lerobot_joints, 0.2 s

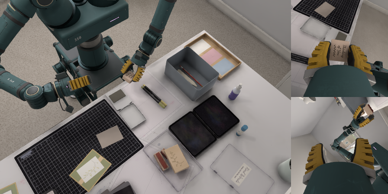R joints 91 97 89 113 148 -55 47, 467 -231 242, 26 97 0, -55 15 -82, 67. L joints 5 56 7 120 101 27 2, 473 -34 104, 16 -78 -60, -97 -24 6, 42. Torso joints 114. Camera 991 -418 1037, -36 34 -87, 64 77 4
{"right_j1.pos": 91.1, "right_j2.pos": 97.1, "right_j3.pos": 89.3, "right_j4.pos": 113.4, "right_j5.pos": 147.6, "right_j6.pos": -55.2, "right_j7.pos": 46.5, "right_grip.pos": 77, "left_j1.pos": 5.2, "left_j2.pos": 56.3, "left_j3.pos": 6.8, "left_j4.pos": 120.3, "left_j5.pos": 101.4, "left_j6.pos": 27.3, "left_j7.pos": 1.6, "left_grip.pos": 48, "t1.pos": 113.8}

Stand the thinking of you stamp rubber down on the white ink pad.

{"right_j1.pos": 91.1, "right_j2.pos": 97.1, "right_j3.pos": 89.3, "right_j4.pos": 113.4, "right_j5.pos": 147.6, "right_j6.pos": -55.2, "right_j7.pos": 46.5, "right_grip.pos": 76, "left_j1.pos": 1.2, "left_j2.pos": 57.1, "left_j3.pos": 5.1, "left_j4.pos": 118.1, "left_j5.pos": 95.7, "left_j6.pos": 20.1, "left_j7.pos": 5.8, "left_grip.pos": 37, "t1.pos": 113.8}
